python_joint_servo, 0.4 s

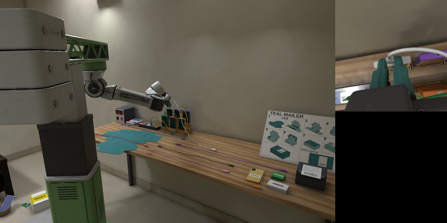R joints 86 71 -89 104 39 -72 57, 843 -426 222, 52 -38 -77, -59 -81 0, 12. Torso joints 438. Base. Camera -970 -421 626, 97 0 -25, 0 -100 -3
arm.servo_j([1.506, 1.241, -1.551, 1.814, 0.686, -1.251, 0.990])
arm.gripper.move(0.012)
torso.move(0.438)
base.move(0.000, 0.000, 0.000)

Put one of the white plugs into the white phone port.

arm.servo_j([1.510, 1.211, -1.570, 1.804, 0.651, -1.232, 0.990])
arm.gripper.move(0.000)
